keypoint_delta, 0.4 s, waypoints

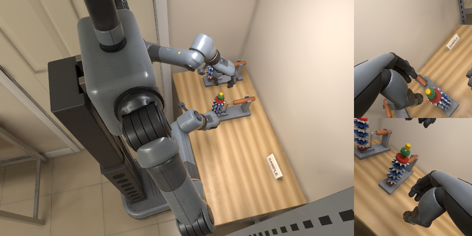R 113 960 503, -7 99 14, 92 1 40, 34, tips 17 22 124, 26 72 125, 6 72 125, -13 40 66. L 185 831 634, 1 100 0, -100 1 9, 36, tips 17 -21 124, 26 -73 125, 6 -74 124, -13 -40 67. Base. Camera 1129, -1 87 49, 100 2 0

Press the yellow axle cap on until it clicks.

R500500500496500499504500502t500500500i500500500m500500500r500500500 L484473570490500502511500500t499506500i501496500m500495500r500500499 B500500500
